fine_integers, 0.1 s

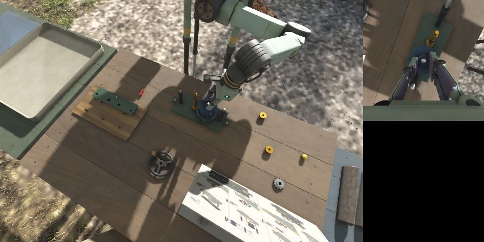R 637 110 923, 7 -31 -95, -98 -21 0, 26. Base. Camera 989 116 1496, -39 -14 -91, -29 96 -2
63740,10970,92282,22652,-18346,3733,2559,0,0,0

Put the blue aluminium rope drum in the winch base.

63740,10970,91782,23170,-17781,3817,31,-7,-3,0
